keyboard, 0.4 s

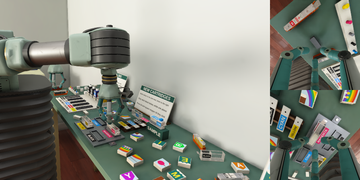R -85 325 741, 4 100 -2, -83 2 -56, 36, tips 0 -26 147, 22 13 146, -22 13 147. L -507 342 1264, 5 100 -8, 83 0 56, 32, tips 0 24 146, 21 -12 146, -21 -12 146. Base. Camera 390, 1 26 97, 100 -5 0

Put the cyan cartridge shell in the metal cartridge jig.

R> d20 w36 e1 z10 thumb 0 -4 0 index 5 2 0 middle -4 2 0
